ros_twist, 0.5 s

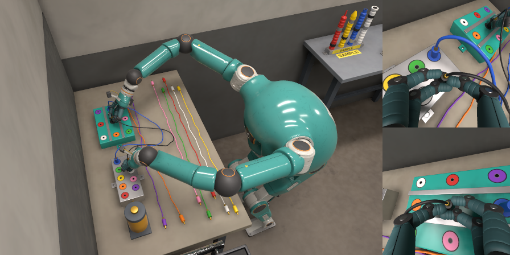R 724 -309 55, 60 26 -76, 9 -96 -26, 0, tips 0 -7 129, 12 15 133, -12 -4 127. L 699 -64 55, 29 -58 -76, -70 -67 25, 0, tips 0 8 130, 12 -15 131, -12 4 128. Base. Camera 708 741 1162, -22 -61 -76, -94 33 0

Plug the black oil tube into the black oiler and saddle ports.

right_twist: {linear: {x: 0.000, y: 0.000, z: 0.000}, angular: {x: 0.00, y: 0.00, z: 0.00}}
right_gripper: {position: 0.000}
right_thumb: {thumb_x: 0.000, thumb_y: 0.000, thumb_z: 0.000}
right_index: {index_x: 0.000, index_y: 0.000, index_z: 0.000}
right_middle: {middle_x: 0.000, middle_y: 0.000, middle_z: 0.000}
left_twist: {linear: {x: 0.000, y: 0.007, z: -0.009}, angular: {x: 0.09, y: 0.04, z: -0.24}}
left_gripper: {position: 0.000}
left_thumb: {thumb_x: 0.000, thumb_y: 0.000, thumb_z: 0.000}
left_index: {index_x: 0.000, index_y: 0.000, index_z: 0.000}
left_middle: {middle_x: 0.000, middle_y: 0.000, middle_z: 0.000}
cmd_vel: {linear: {x: 0.000, y: 0.000}, angular: {z: 0.000}}
